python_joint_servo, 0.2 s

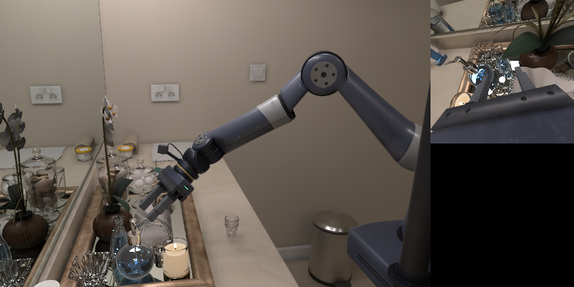R joints -67 58 64 64 34 91, 234 681 947, -23 73 -64, 95 30 0, 57. Torso joints 518. Camera -607 652 1363, 95 -16 -28, -16 -99 1
arm.servo_j([-1.161, 1.007, 1.113, 1.118, 0.589, 1.591])
arm.gripper.move(0.057)
torso.move(0.518)

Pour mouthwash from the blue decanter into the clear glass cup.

arm.servo_j([-1.180, 1.056, 1.071, 1.161, 0.559, 1.575])
